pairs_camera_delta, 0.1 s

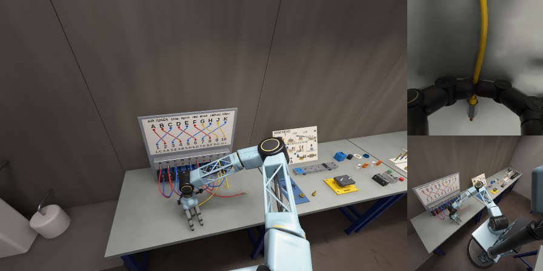R -92 480 1022, 0 81 58, 49 51 -71, 0, tips 0 -11 156, 30 109 170, 0 7 158, -30 108 170. Base. Head -9 36. Camera 1003, 0 -81 -58

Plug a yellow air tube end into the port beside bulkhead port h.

position x=+0 y=-14 z=-10 rotation rx=+0.3 ry=-0.1 rz=+0.2 thumb thumb_x=+0 thumb_y=+15 thumb_z=-10 index index_x=+0 index_y=-1 index_z=+1 middle middle_x=+0 middle_y=-24 middle_z=-17 ring ring_x=+0 ring_y=-8 ring_z=+5 | head pan=-0.2 tilt=+0.1
